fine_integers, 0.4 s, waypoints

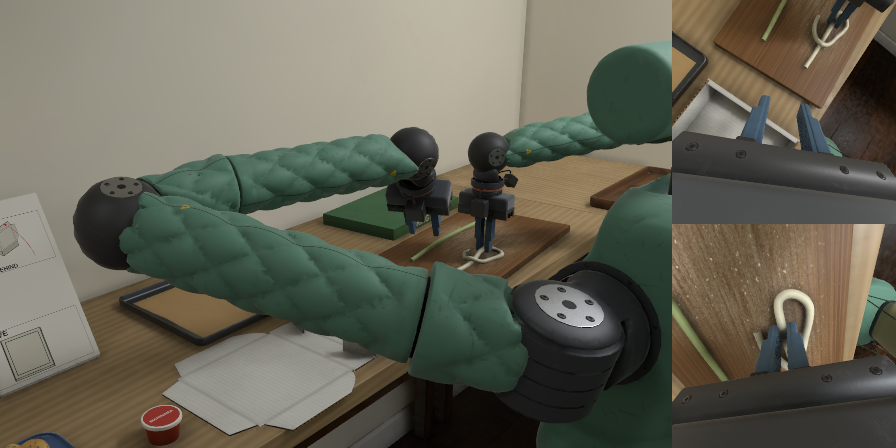R 596 -291 44, 0 0 -100, -97 -26 0, 9. L 548 -47 157, 30 -49 -82, -85 -53 0, 35. Camera -317 882 599, 73 -60 -32, -64 -77 -2
59584,-29067,4448,-24912,19101,30,890,54776,-4663,15666,24006,-13317,7542,3458

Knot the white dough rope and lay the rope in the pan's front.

63419,-27944,6485,-24914,19149,6,683,54704,-4674,15738,23976,-13338,7569,3458
